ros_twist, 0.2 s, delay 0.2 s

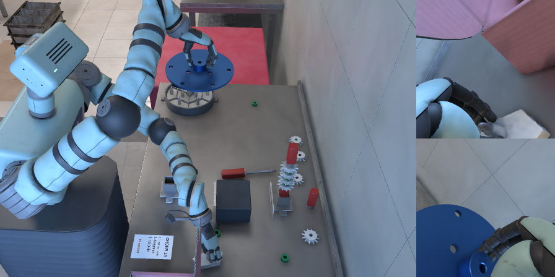R 480 110 502, 0 0 -100, 99 13 0, 28, tips 14 17 104, 18 58 106, 4 58 106. L 518 -190 43, 1 0 -100, -63 78 0, 16, tips 13 -24 104, 18 -53 105, 4 -51 105. Base. Camera 543 -784 1089, -3 72 -69, 100 5 0

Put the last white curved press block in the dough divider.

right_twist: {linear: {x: 0.000, y: 0.000, z: 0.000}, angular: {x: 0.00, y: 0.00, z: 0.00}}
right_gripper: {position: 0.013}
right_thumb: {thumb_x: 0.000, thumb_y: 0.000, thumb_z: 0.000}
right_index: {index_x: 0.000, index_y: 0.000, index_z: 0.000}
right_middle: {middle_x: 0.000, middle_y: 0.000, middle_z: 0.000}
left_twist: {linear: {x: 0.000, y: 0.000, z: 0.000}, angular: {x: 0.00, y: 0.00, z: 0.00}}
left_gripper: {position: 0.004}
left_thumb: {thumb_x: 0.000, thumb_y: -0.008, thumb_z: 0.000}
left_index: {index_x: 0.000, index_y: 0.011, index_z: 0.000}
left_middle: {middle_x: 0.000, middle_y: 0.019, middle_z: 0.000}
cmd_vel: {linear: {x: 0.000, y: 0.000}, angular: {z: 0.00}}
